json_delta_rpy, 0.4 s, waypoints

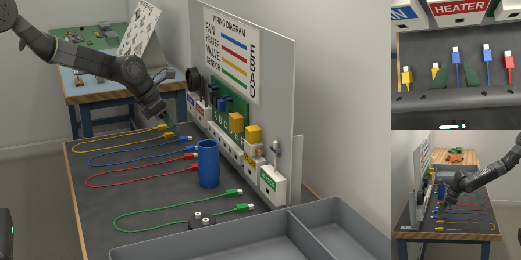R 666 51 908, 52 0 -86, -1 -100 0, 29. Base. Camera 335 -1255 1470, 27 88 -39, 95 -31 -5

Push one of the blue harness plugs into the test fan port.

{"arm": {"position": {"x": 18.7, "y": -1.1, "z": -29.0}}, "base": {"forward": 0.0, "left": 0.2, "turn_left": 0.0}}
